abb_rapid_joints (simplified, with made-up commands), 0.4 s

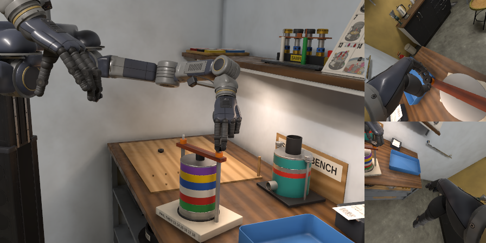R joints 103 97 -45 102 104 -94 7, 340 -431 474, 0 0 -100, 100 0 0, 96, tips 15 -12 123, 21 106 124, 4 106 125, -13 107 122, -28 104 102. L joints 6 85 -74 45 101 -72 -47, 601 -51 274, 0 0 -100, -14 99 0, 20, tips 15 -30 124, 23 -66 125, 6 -64 125, -10 -43 56, -22 -41 51. Torso joints 669. Base. Camera 683 -1071 589, -18 95 -24, 98 19 2
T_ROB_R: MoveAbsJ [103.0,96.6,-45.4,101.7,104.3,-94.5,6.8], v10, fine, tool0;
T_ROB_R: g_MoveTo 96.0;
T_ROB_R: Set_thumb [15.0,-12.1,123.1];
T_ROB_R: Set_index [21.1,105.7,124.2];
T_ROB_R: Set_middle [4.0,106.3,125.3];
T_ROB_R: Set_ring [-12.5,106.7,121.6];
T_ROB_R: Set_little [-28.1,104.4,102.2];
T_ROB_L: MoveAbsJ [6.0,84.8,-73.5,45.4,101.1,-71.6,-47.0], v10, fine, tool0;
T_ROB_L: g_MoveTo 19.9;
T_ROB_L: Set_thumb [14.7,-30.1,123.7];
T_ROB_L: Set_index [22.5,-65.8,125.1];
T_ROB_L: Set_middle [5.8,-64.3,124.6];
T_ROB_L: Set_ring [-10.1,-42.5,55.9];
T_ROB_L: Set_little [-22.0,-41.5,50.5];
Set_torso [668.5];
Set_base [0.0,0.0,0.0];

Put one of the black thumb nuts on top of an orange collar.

T_ROB_R: MoveAbsJ [103.0,96.6,-45.4,101.8,104.4,-94.5,6.9], v10, fine, tool0;
T_ROB_R: Set_thumb [14.9,-12.0,123.1];
T_ROB_L: MoveAbsJ [-5.4,87.5,-69.0,21.6,105.6,-87.5,-78.4], v300, fine, tool0;
T_ROB_L: g_MoveTo 4.8;
T_ROB_L: Set_thumb [17.3,-60.0,111.4];
T_ROB_L: Set_index [20.6,-47.5,119.0];
T_ROB_L: Set_middle [5.3,-50.7,118.1];
T_ROB_L: Set_ring [-10.2,-42.7,55.8];
T_ROB_L: Set_little [-21.5,-41.5,50.9];
